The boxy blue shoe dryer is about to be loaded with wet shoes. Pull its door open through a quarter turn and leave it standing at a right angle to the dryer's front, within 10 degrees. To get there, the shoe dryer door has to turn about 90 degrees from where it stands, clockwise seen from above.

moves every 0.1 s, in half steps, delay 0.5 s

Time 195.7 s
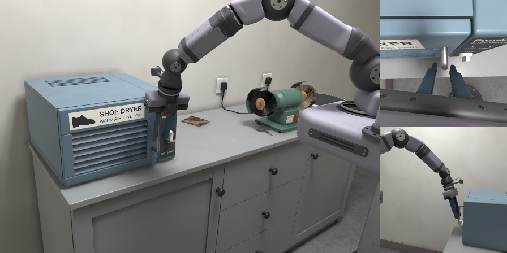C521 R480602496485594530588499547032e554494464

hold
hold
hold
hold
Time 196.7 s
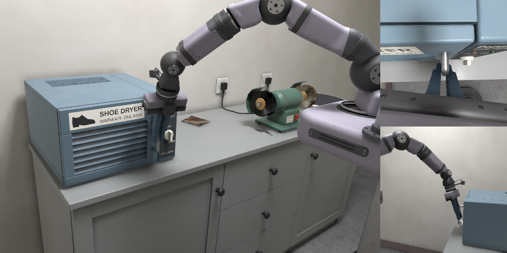C521 R479604498484594530588499547012e553495465

R526500402504488504500
R520500396505488503500
R512500393507488505500
R506500396505488503500
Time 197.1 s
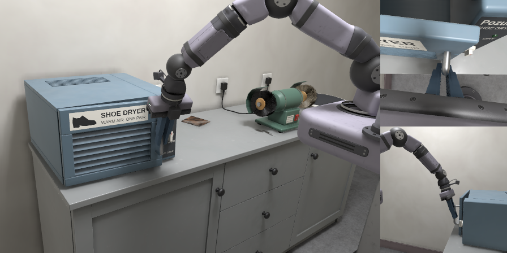C521 R483604489482593532587499550012e555490460

R498500398505488503500
R492500398505488503500
R482500396505486503500
R476502398505486503500
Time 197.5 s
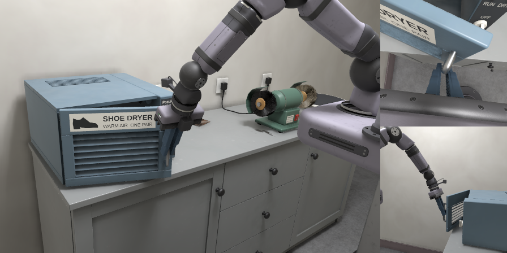C521 R489604469477591534582500557012e559485449

R468502403505488503500
R460502404505488503500
R452502406505486503500
R446502412505486503500
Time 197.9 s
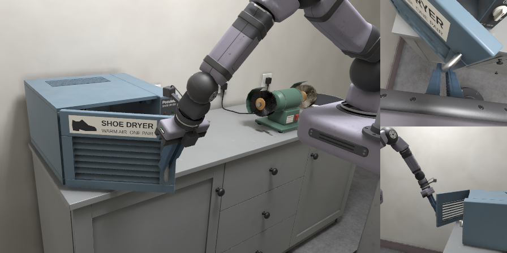C521 R488603447470588536578501563012e560486436

R444502422505488503500
R446502433505490503500
R458502452504490502500
R471502470
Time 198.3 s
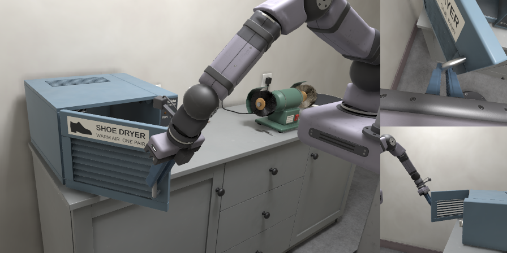C521 R481603425463585537572501570012e559493425

R487502485
R496502496
hold
R501502501501498499500
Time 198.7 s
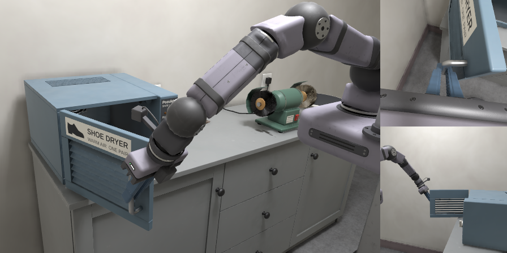C521 R470603408457582537566501575012e557507416

hold
hold
R501502499500500497512
R504500496
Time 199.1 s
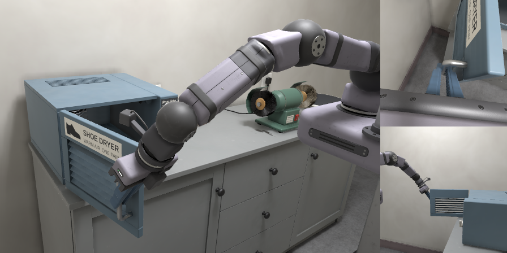C521 R466603404456582537565501576012e556513415

R518492487
R531486475
R546482467500498500500
R555478465
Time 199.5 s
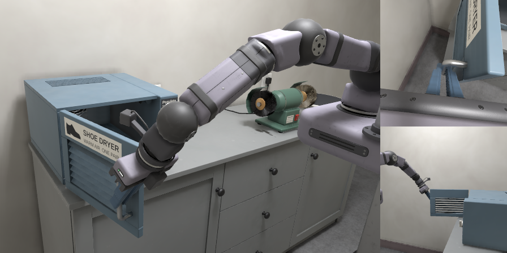C521 R466603404455582536564501577012e556513415

R562472485500496500500
R569468511500492500500
R570464545500488500500
R564462569501488499500
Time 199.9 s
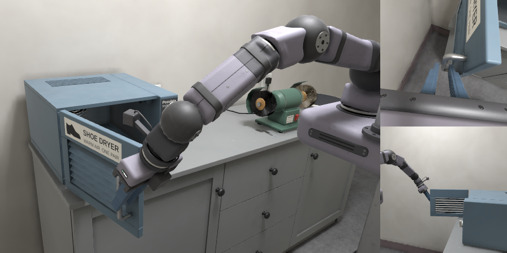C521 R470602401456582536564500577024e558510413

R542464583500490497500
R516468585500490497500
R486474574501492499500
R463480554501492499500
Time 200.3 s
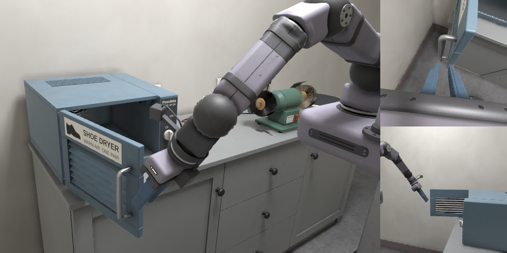C521 R482596398454582535561501579024e565496412

R450486525501494499500
R446492502500494500500
R457498485
R470498476
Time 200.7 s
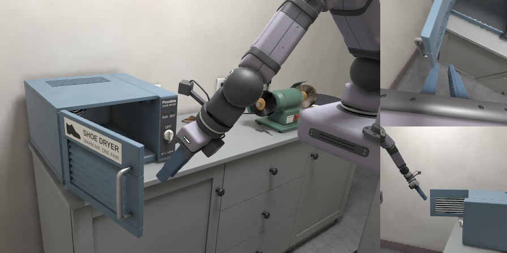C521 R491588414451582530553501585024e572479423

R476498470
R474500467
R473502470
R475500472
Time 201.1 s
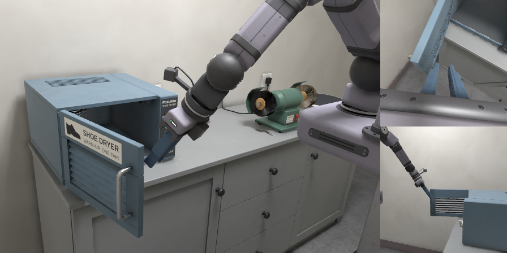C521 R482585420450582528549500587024e570479428

R477500477
R480500480
R484500485
R487500488
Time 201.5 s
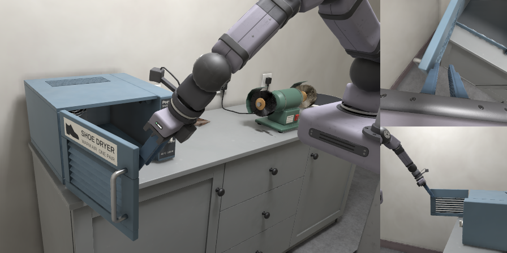C521 R476585415450582528549500587024e566484425

hold
hold
hold
R517488504
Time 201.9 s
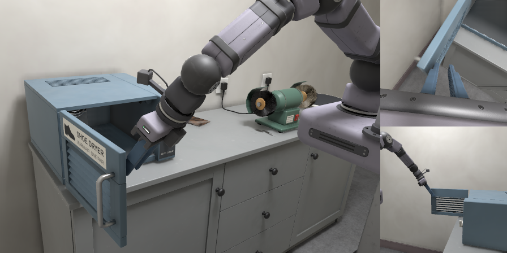C521 R471585409450582528549500587024e564489423

R539474508500498500519
R562454509499498499500
R576442510499500496540
R582432508496502493539
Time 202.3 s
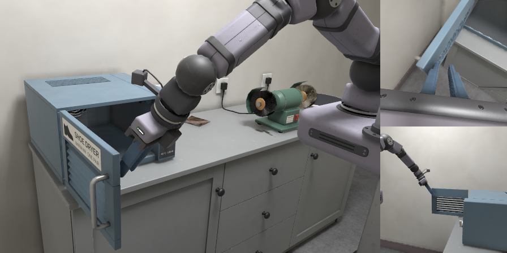C521 R469585408450582528549500587024e563490422

R583430504494502487540
R581430501492500485534
R574436499494500487518
R558448499495500488500
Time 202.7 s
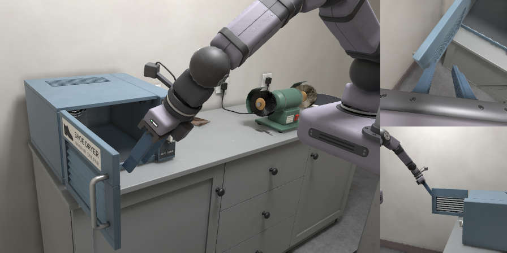C521 R476580409450582527548500588043e568482424

R543462497496500490500
R523482499
R507494499
hold
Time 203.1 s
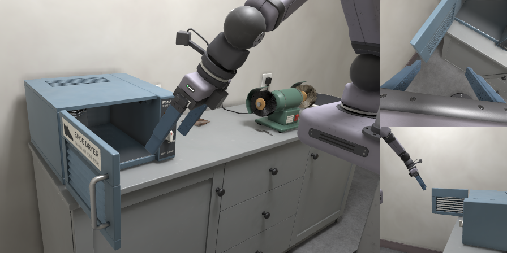C521 R494565410456587523548501588116e582468430

hold
hold
hold
hold
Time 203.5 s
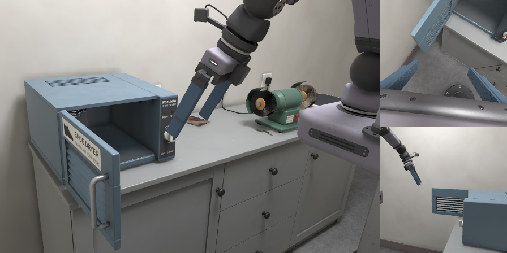C521 R503557410461590521548501588128e590464434

hold
hold
hold
hold
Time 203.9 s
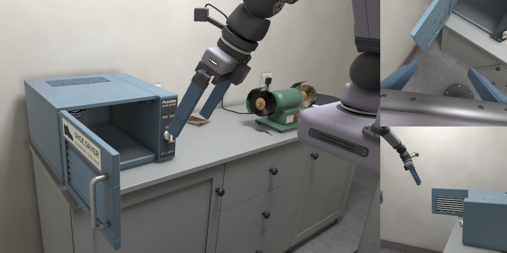C521 R503557410461590521548500588128e589464434

hold
hold
hold
hold
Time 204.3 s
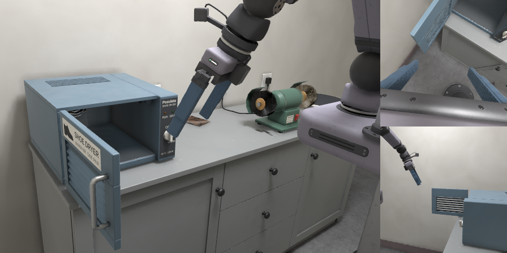C521 R503557410461590521548500588128e589464434

hold
hold
hold
hold
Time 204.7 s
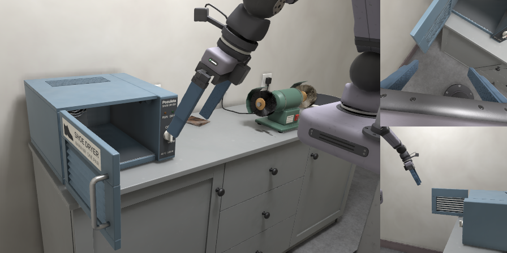C521 R503557410461590521548500588128e589464434

done
